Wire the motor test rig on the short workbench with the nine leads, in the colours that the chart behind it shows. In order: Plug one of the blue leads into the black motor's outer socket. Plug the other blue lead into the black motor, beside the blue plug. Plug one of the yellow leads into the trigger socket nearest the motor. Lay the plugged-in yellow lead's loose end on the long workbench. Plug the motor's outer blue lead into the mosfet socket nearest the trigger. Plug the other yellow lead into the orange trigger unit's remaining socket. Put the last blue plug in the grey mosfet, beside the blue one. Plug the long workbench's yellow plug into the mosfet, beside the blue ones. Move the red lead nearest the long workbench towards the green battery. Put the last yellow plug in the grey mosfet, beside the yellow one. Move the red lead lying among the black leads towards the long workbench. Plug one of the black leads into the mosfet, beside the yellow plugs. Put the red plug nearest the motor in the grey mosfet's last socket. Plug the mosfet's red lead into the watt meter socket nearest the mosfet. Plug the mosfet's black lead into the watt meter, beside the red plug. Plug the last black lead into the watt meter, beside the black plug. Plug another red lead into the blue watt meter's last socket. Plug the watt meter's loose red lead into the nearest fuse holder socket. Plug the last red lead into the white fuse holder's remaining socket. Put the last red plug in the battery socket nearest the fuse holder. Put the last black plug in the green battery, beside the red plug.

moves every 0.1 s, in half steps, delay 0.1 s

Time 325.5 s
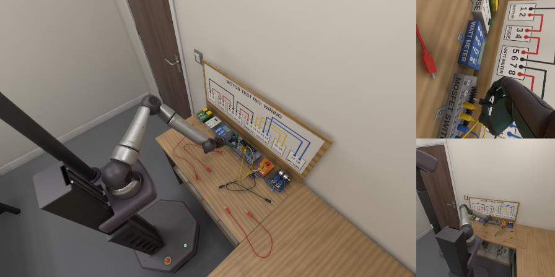C553 R532736422584554496504500600001t518535606i518557608m506545563r490543556l478542551e422656422

R515510512499486487500
R507504504t501509496i502492495
R504500501501496496500t500505498i501494497
hold
hold
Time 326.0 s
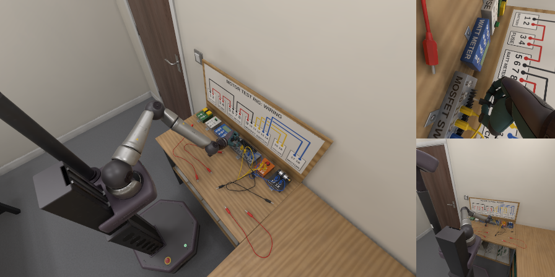C553 R534737424587549502498500600002t517534606i518557608m506545563r490543556l478542551e423661422

hold
hold
hold
R499500496
hold
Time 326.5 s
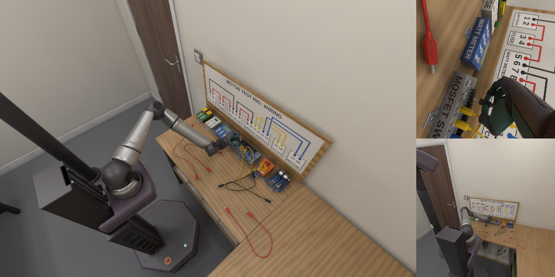C553 R534738424587549502498500600002t517534606i518557608m506545563r490543556l478542551e423661422

R500500494
hold
hold
hold
hold
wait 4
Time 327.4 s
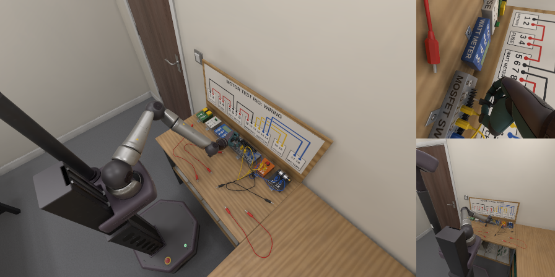C553 R534738424587549502498500600002t517534606i518557608m506545563r490543556l478542551e423661422

hold
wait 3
R498504499
R496510499501500498500
R496518501
R496522499501500496500
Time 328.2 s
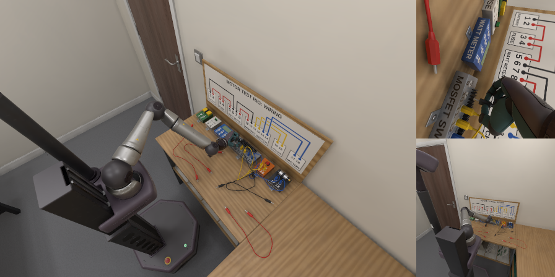C553 R534739424588548502498500600002t517534606i518557608m506545563r490543556l478542551e423662422

R496522499
R499522498
R499520498
R499518498
R499512498
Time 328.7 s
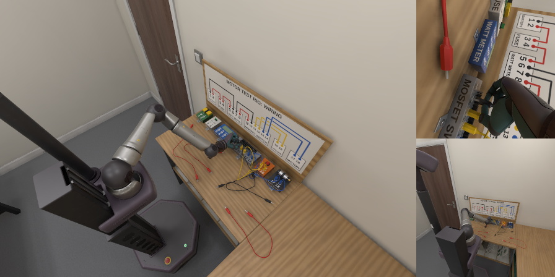C553 R533743424588547502498500600002t517534606i518557608m506545563r490543556l478542551e423666422

R499510498
Rt501507497i501493497
Rt502509496i502492496
R501506496t503510495i502491495
Rt503511495i502490495
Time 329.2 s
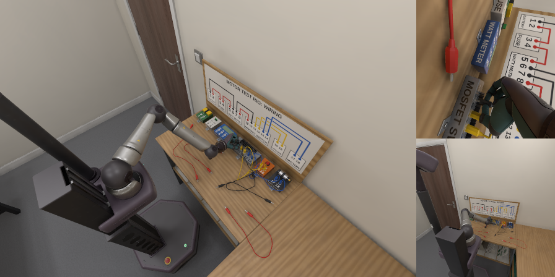C553 R533744425588547502498500600001t516534606i519557608m506545563r490543556l478542551e424667422

Rt503512494i502489494
Rt503513494i502488494
Ri501488493
hold
Rt503519489i496483487
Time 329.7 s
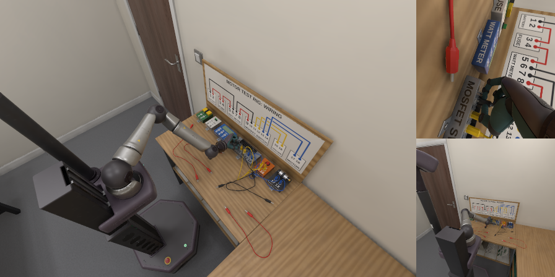C553 R533745425588547502498499600001t518534606i526557609m506545563r490543556l478542551e424667422

R500504494t504522486i497480484
R499506496t505523486i499478483
R499506496t505521487i503479485
R499510496t505517491i503483489m500501499
R500514494t505515492i503485490
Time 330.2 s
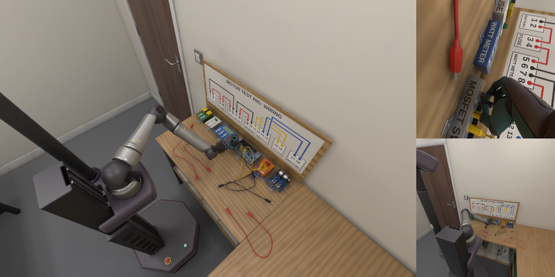C553 R533746424588547502498500600001t516535606i519557608m506545563r490543556l478542551e424668422

R500518492t505517491i503483489
R501520490t506519489i504481487
R499522487t506521488i505479485
R498522485t506522487i505478484
R498518485
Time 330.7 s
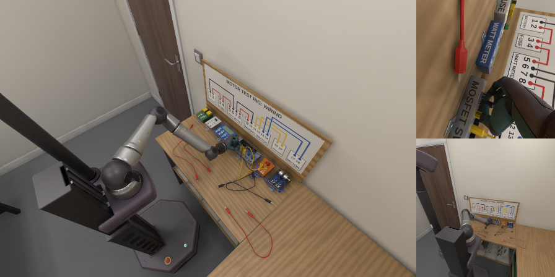C553 R533748424588547502498499600001t516536606i518557608m506546562r490543556l478542551e425669421

hold
hold
R498506491498502501500
R499498496
R501496498
R500494500
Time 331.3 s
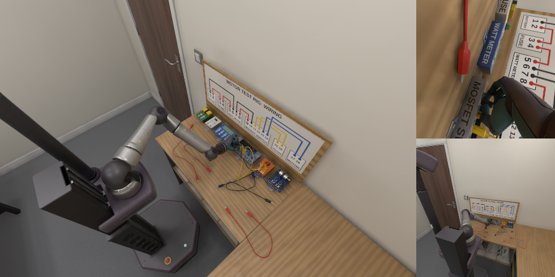C553 R533748424588547502498500600001t516536606i518557609m506546562r490543556l478542551e424668421

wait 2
Rt504518490i504481487
Rt503514493i503485490m500500499r500501499l500500499
Rt503510496i502489493
hold
Rm500500501l501500501
hold
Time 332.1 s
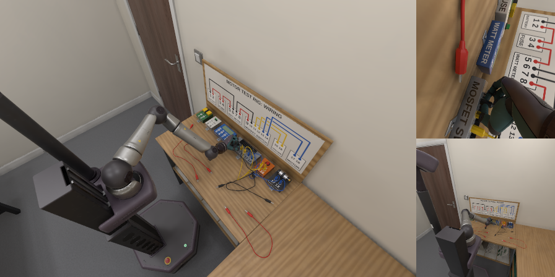C553 R533747424588547501498500600001t518535606i518557609m506546562r490544555l478542550e424668421

R501496498
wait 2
Rt501505498i501494497
R501498498t499500500i500499500
Rt500498500i500502500
Rt500496501i500504500
Rt500494501i499508499m500499503r500498502l500499501
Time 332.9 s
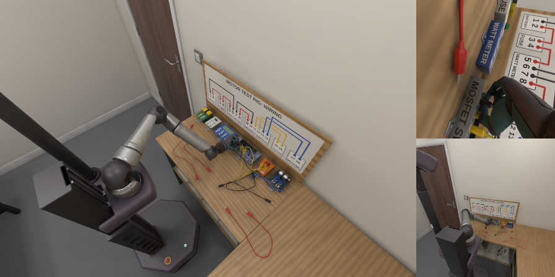C553 R533747424588547501498500600005t518532607i518559609m506546562r490544555l478542550e424668421

Rt499493501i499507499m500498507r500499503l501497503
Rt499498499i499504499m500498507r500498507l500498504
Rt500501499i500500499m500499507r500499504l501498506
R497498497i500499500m500500505r500498506
R490494497m500500504r500499504l501500504e489504503
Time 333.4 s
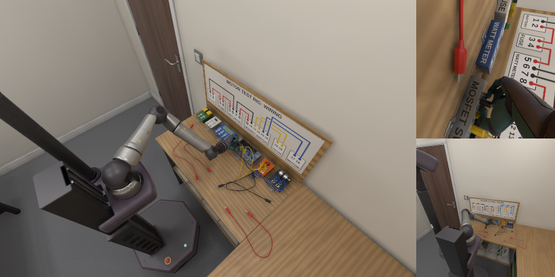C553 R533747424588547501498500600011t518528607i517565608m506543572r490541562l479539557e424668421

R479488492501500504500r500498503l500500502
R464482480501500511500r500500502l500500502
R456478457500500523500
R452476427500500539500
R455478399498500553500r500500501
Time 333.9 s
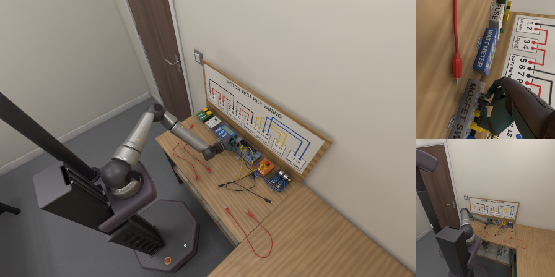C553 R527744419583556502498500600010t518529607i517565608m506543574r490540566l479539559e423661422

R462480375500500562500e579414462
R469482365499502564500
R477484359501506565500
R483486356501512565500
R491488352503520565500
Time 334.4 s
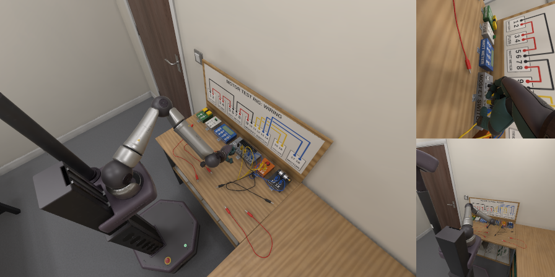C553 R520742394554584500501499600010t518529607i517565608m506543574r490540566l479539560e440647412

R498492350503526563500e605484421
R504494348506530562500e607498413
R510496349508530562500e607512405
R514498350510532561500e609520391
R520500352513532559500e609532376
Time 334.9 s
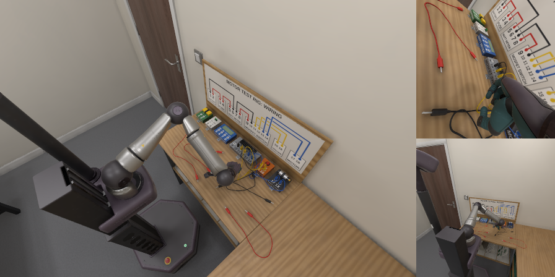C553 R519741365513599498520499598010t518529607i517565608m506543574r490540566l479539560e461646395

R523502355517532561500
R531504357521532560500
R537508359522534562500
R544510363525536559500
R549514368525538552500
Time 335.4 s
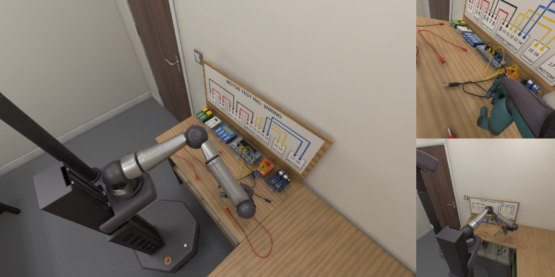C553 R524743337473595513542499591010t518529607i517565608m506543574r490540566l479539560e481655364

R556516379520540539500
R564520395515540523500
R568522419508540510500
R567522444503538503500
R558520468502532501500
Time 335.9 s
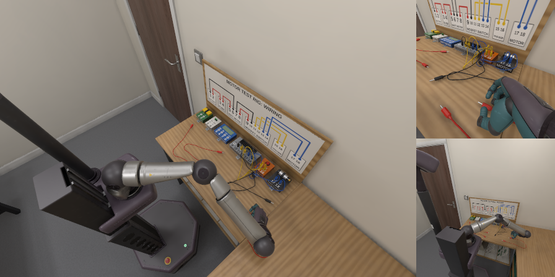C553 R536747317462587532565500576010t518529607i517565608m506543574r490540566l479539560e485666334

R544514483501524498500
R528510495499516498500
R515504500
R508500502499504498500
hold
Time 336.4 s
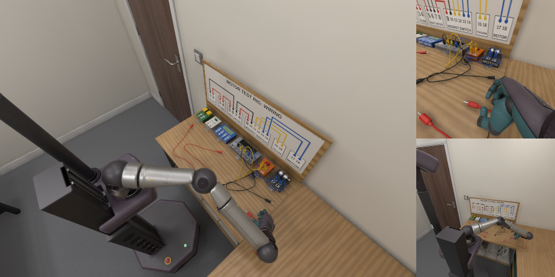C553 R543749315466587536573500568010t518529607i517565608m506543574r490540566l479539560e485668330

hold
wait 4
R495498503
hold
hold
hold
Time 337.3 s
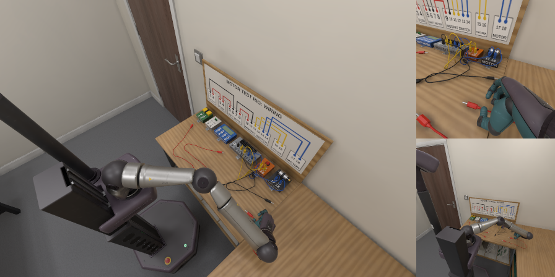C553 R543749316466587536573500568010t518529607i517565608m506543574r490540566l479539560e485668331

hold
R489506509
R481516518500498500500
R472530528500496500500
R469540531
R474544526500496500500
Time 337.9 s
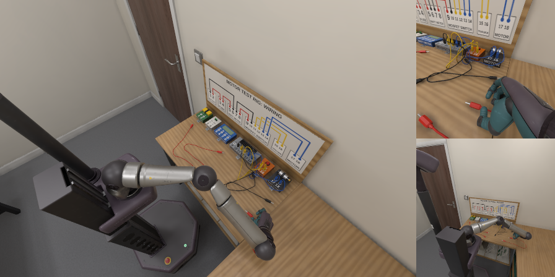C553 R540752319466587536572500569010t518529607i517565608m506543574r490540566l479539560e485669335

R483542516
R490534508
R495524503
hold
hold
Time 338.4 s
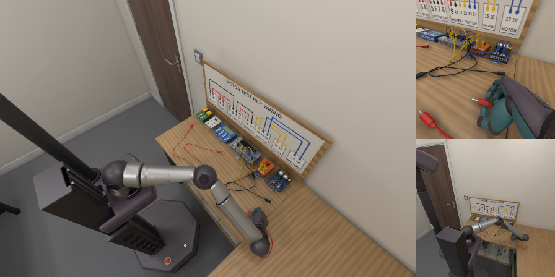C553 R538759321465587535571500570010t518529607i517565608m506543574r490540566l479539560e485672335

hold
hold
Rt500505500i501495500
hold
hold
Ri500495500
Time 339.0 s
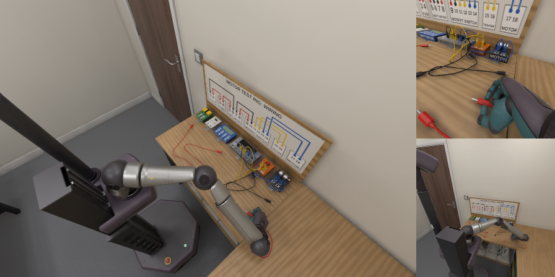C553 R538759321465587535571500570004t519533607i518560608m506543574r490540566l479539560e485672335

Ri500495500
Rt499500500i500499500
Rt499501498i500498498r500500499l500500499
Rt500504497i501496497m500500497r500500497l500500497
R496498499t500506496i501493496l501500497
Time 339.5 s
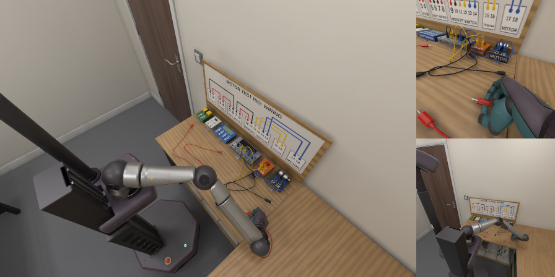C553 R538760321465587535571500570002t518533606i518558607m506543573r490540565l479539559e485672335

R496490499t500505498i501494498m500500497r500500497
R496478499t500502499i501496499m500500497r500500497l501501497
R498464501t500502500m500500497
R498458501m500500497r500500497
R499466502i500497499m500500497l500501498
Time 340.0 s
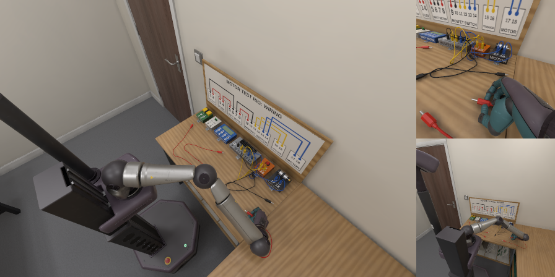C553 R538755321465587535571500570001t518534606i519558608m506543568r491540561l479540554e485669337

R498478501r500501498
hold
hold
Rm500501499r499501499
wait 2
R489490509500494500500t500503498i501496498
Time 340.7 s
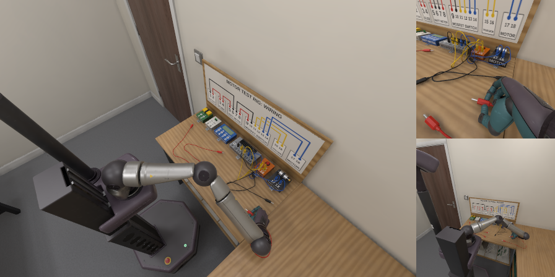C553 R538753321465587535571500570002t518534606i518558608m506544565r490542558l479541553e485667337

R477478523500490500500t500504497i501495497m500500499r500501499l500501499e502488532
R463462546500480500500m500500498r500501498
R450450567501472498500t500505498i501494497l500501499
R443440588496466493500t500506498i501492497l500500499
R439440601492464485500t500508497i501491496r500501499
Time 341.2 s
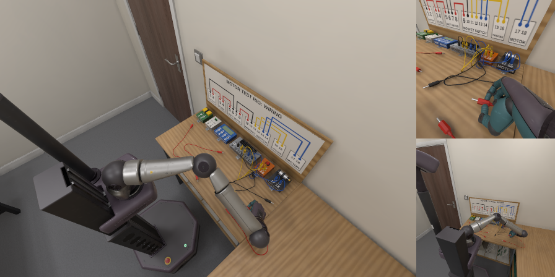C553 R531746330462587530561500579001t518534606i518557608m506544563r490542557l478542552e484661348

R439442616483462472500t501509496i502490495m500501499
R443446625476462460500t501511495i502490494e434422671
R446450635473462449500t501512494i502489494e412422679
R452456638472462443500i502488493e393428672
R458462644475462439500e378436657
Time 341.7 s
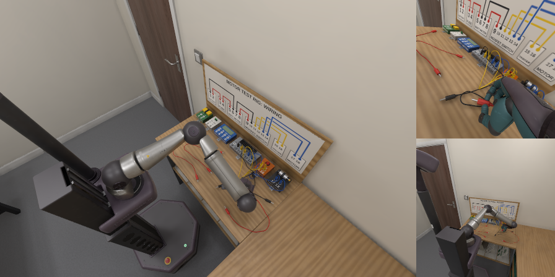C553 R521736354483598508539499592002t518534606i519557608m506545562r490543556l478542551e471646381

R464470646478464438500e371446639
R471476645482464437500t503513493i496489493e369460622
R477482643486466438500i494491495e372472604
R485488639490466439500t505508496i494494497e381488588
R491492639492468440500t504507497i497494497e388502575
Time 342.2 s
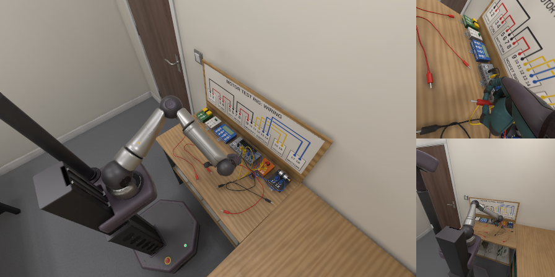C553 R518732383525597496515500599001t517535606i518556609m506545562r490543556l478542551e446638406

R499500639495470436500i501494496e395514567
R506506638497474437500e400532562
R514512632499482437500t501508496i501493495e406548557
R521514622500490440500t502509496i502491495e411564552
R526518609501496444500t501510495i502490494
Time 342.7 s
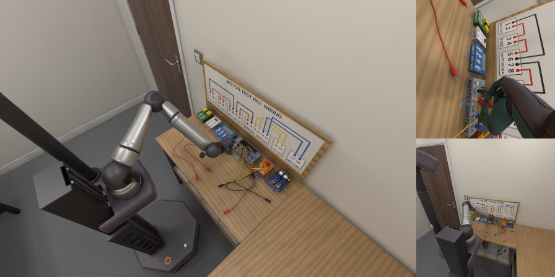C553 R521732411563577501499500600001t518535606i518557609m506545562r490543556l478542551e426644418

R527520597502500449500t501512494i502489493
R529522583503500453500t502513493i503488492
R530522571501500459500i503487492
R526520551501500467500
R520514532502500478500
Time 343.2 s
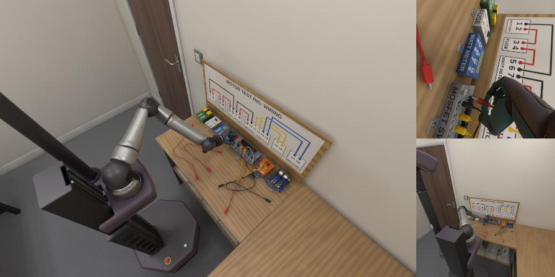C553 R528735428584554501498501600001t518535606i518557609m506545562r490543556l478542551e416659423

R510508517502500486500
R506502508t501509495i502491494
Rt501506497i501494496
hold
hold
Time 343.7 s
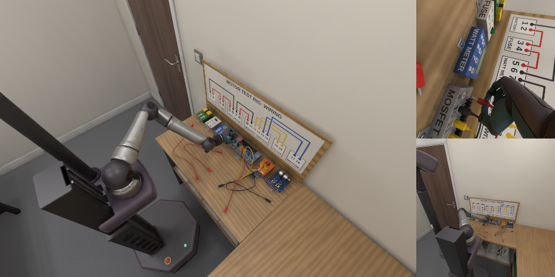C553 R529736431587549501498500600001t518534606i518557608m506545562r490543556l478542551e414663424

hold
hold
hold
R502500494
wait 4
R499502496499500496500
